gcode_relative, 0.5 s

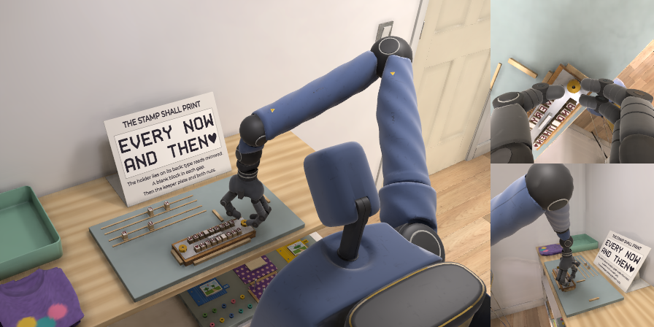R 622 -148 66, -1 0 -100, -83 -56 1, 24, tips 0 -24 159, 15 23 160, -15 23 160. Base. Camera -498 650 1310, 66 -46 -60, -54 -84 6

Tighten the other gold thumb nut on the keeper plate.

G91 G1 X0.4 Y-0.4 Z-13.8 A0.0 B0.0 C0.0 S24.2
